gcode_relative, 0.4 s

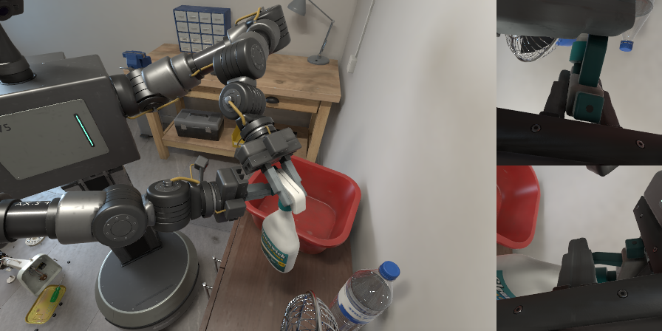R 520 387 378, 17 96 -21, 4 20 98, 0. L 585 386 425, 87 -1 -49, 0 100 0, 24. Camera 776 166 767, -61 39 -69, 53 85 1

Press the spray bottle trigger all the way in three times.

T1 G91 G1 X-3.5 Y-0.3 Z-0.1 A0.0 B0.0 C0.0 S0.1
T2 G91 G1 X0.0 Y0.0 Z0.0 A0.0 B0.0 C0.0 S0.0
